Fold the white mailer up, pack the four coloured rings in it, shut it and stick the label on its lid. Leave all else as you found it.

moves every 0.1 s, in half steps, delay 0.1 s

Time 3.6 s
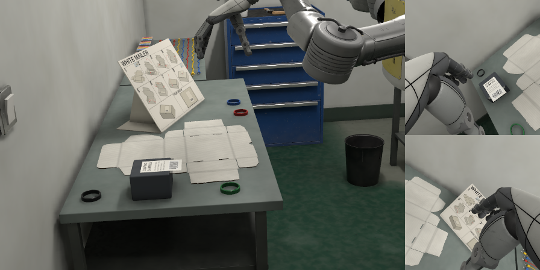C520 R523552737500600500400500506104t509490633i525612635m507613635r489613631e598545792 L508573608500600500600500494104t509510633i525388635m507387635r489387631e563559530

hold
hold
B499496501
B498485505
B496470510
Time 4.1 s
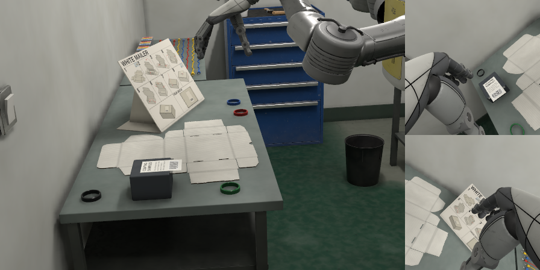C520 R523552737500600500400500506104t509490633i525612635m507613635r489613631e598545793 L509573608500600500600500494104t509510633i525388635m507387635r489387631e563559530

B494458514
B493451516
B493451516
B494457514
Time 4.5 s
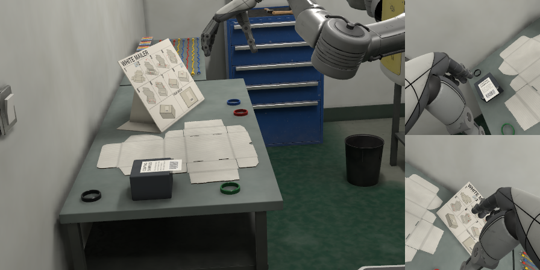C520 R523552748500600500400500502104t509490633i525612635m507613635r489613631e596545807 L514573619500600500600500498104t509510633i525388635m507387635r489387631e571559543

B496468511
R498494482 B498483506
hold
hold
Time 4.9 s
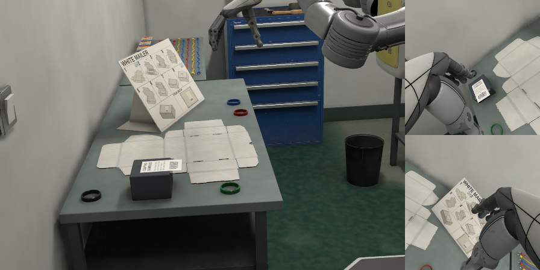C520 R523552759500600500400500499104t509490633i525612635m507613635r489613631e592544818 L517572629500600499600500501104t509510633i525388635m507387635r489387631e578559554

hold
hold
hold
hold
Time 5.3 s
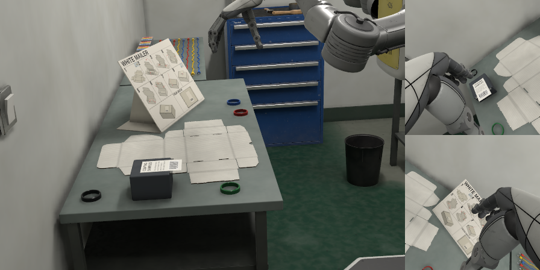C520 R523552757500600500400500499104t509490633i525612635m507613635r489613631e593545818 L517573627500600500600500501104t509510633i525388635m507387635r489387631e577559554

hold
hold
hold
hold
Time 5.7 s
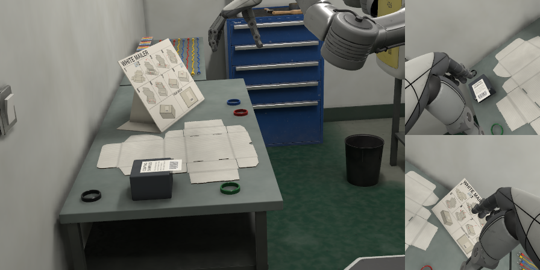C520 R523552758500600500400500499104t509490633i525612635m507613635r489613631e593545819 L517573629500600500600500501104t509510633i525388635m507387635r489387631e577559554

E509510
E531533
E556559
E568573
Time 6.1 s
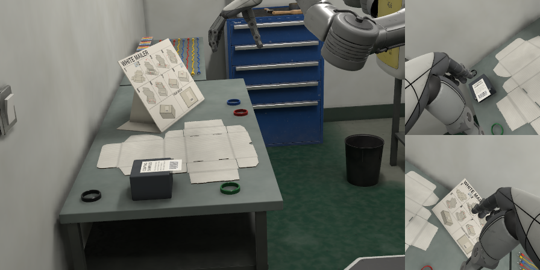C520 R523552758500600500400500499104t509490633i525612635m507613635r489613631e593545819 L518573628500600500600500501104t509510633i525388635m507387635r489387631e577559554

E560565
hold
hold
hold
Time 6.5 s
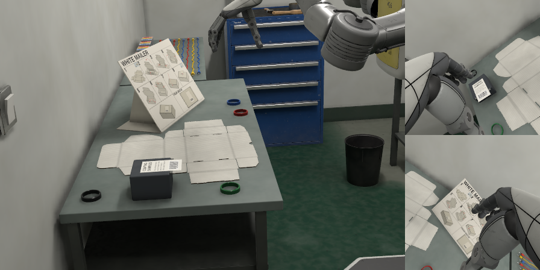C520 R523552758500600500400500499104t509490633i525612635m507613635r489613631e593545819 L517573628500600500600500501104t509510633i525388635m507387635r489387631e577559554

hold
hold
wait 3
R502502492496500500500
R500510480488500496500
